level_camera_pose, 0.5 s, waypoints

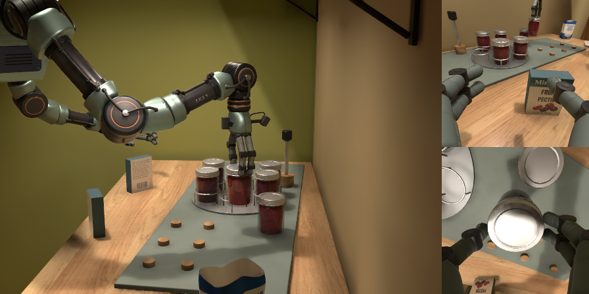R 45 397 1470, 0 100 -1, 34 -1 -94, 64, tips 0 -41 145, 12 41 146, -12 40 146. L -274 443 1979, 67 12 -73, -74 0 -68, 79, tips 0 49 146, 12 -47 146, -12 -47 147. Base. Camera 587, 0 23 97, 100 1 0
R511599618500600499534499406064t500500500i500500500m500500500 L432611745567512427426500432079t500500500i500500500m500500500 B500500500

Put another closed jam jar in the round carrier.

R508603656501600500533500406050t500524495i500481497m500481497 L431611745567512427426500432079m500499500
